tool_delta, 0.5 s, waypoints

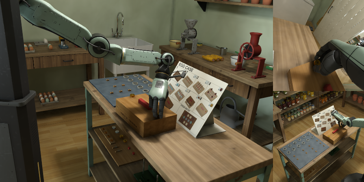R 134 567 1149, 0 100 0, -34 0 -94, 21, tips 20 35 149, 32 75 150, 7 75 149, -13 52 67. Base. Camera 674, 1 37 93, 100 -4 0

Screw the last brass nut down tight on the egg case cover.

R500501499500500500514t500493499i499507500m500508500r500497507
